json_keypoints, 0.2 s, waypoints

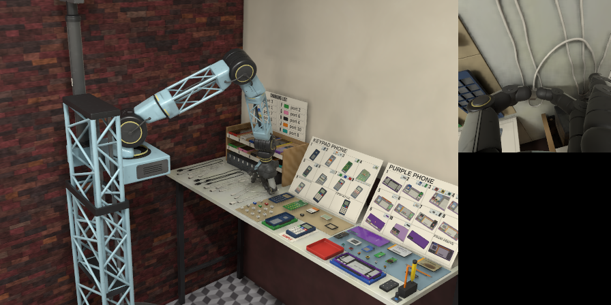R 760 -41 11, 21 12 -97, 21 97 16, 7, tips 0 -18 158, 30 109 170, 0 13 160, -30 106 171. Camera -784 -1840 1063, 55 76 -34, 81 -58 1
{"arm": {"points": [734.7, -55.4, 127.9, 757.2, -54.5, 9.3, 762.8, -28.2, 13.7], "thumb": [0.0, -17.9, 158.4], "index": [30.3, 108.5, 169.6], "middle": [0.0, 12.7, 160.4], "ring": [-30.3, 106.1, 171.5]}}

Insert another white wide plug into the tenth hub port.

{"arm": {"points": [734.9, -55.5, 135.8, 758.0, -51.0, 17.7, 762.1, -31.7, 20.9], "thumb": [0.0, -7.9, 152.4], "index": [30.3, 104.5, 171.6], "middle": [0.0, -3.3, 151.4], "ring": [-30.3, 110.1, 169.5]}}
